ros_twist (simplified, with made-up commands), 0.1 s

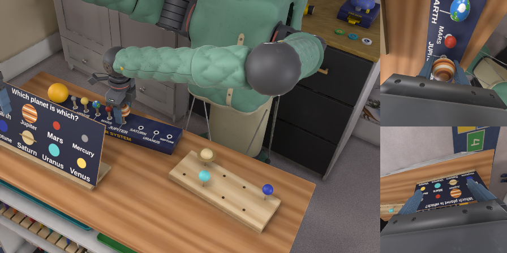R 817 -352 302, 0 0 -100, 0 -100 0, 110. L 491 -201 65, 0 0 -100, -99 -13 0, 44. Camera 1276 412 985, -65 -30 -70, -47 88 5

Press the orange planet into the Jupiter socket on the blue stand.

right_twist: {linear: {x: -0.005, y: 0.001, z: 0.005}, angular: {x: 0.00, y: 0.00, z: 0.00}}
right_gripper: {position: 0.110}
left_twist: {linear: {x: -0.004, y: 0.001, z: 0.003}, angular: {x: 0.00, y: 0.00, z: 0.00}}
left_gripper: {position: 0.034}
